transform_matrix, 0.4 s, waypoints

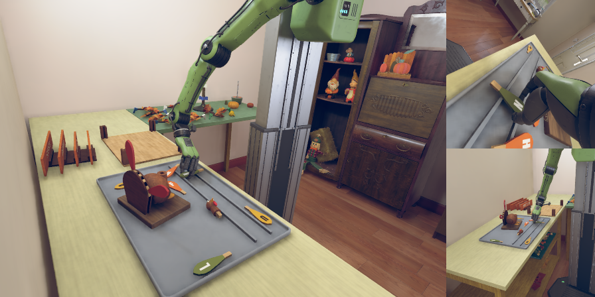R -73 -460 26, 7 -25 -97, 96 28 0, 18, tips 15 23 125, 15 70 126, 6 43 75, -10 40 66. Base. Camera 780 -731 495, -83 41 -37, 42 90 6
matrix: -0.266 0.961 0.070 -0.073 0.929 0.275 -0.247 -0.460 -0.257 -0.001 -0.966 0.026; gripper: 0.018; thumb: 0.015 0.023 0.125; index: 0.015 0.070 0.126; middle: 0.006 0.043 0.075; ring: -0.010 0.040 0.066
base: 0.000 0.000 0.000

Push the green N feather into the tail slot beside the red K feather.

matrix: -0.267 0.961 0.069 -0.073 0.929 0.276 -0.246 -0.461 -0.256 -0.002 -0.967 0.025; gripper: 0.002; thumb: 0.016 0.038 0.122; index: 0.016 0.056 0.123; middle: 0.006 0.043 0.070; ring: -0.010 0.040 0.063
